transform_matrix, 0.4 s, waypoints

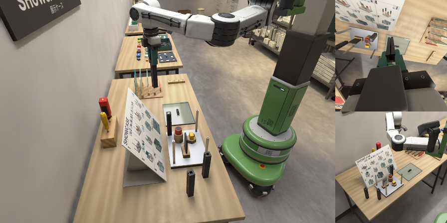R 824 -142 407, 1 -1 -100, 4 -100 1, 24. Base. Camera 1141 695 768, -33 -73 -60, -90 44 -4
matrix: 0.999 0.036 0.011 0.824 0.036 -0.999 -0.009 -0.142 0.011 0.010 -1.000 0.407; gripper: 0.024
base: 0.000 0.000 0.000

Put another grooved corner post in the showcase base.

matrix: 0.999 0.036 0.011 0.824 0.036 -0.999 -0.009 -0.143 0.011 0.010 -1.000 0.407; gripper: 0.000
base: -0.069 0.060 0.001
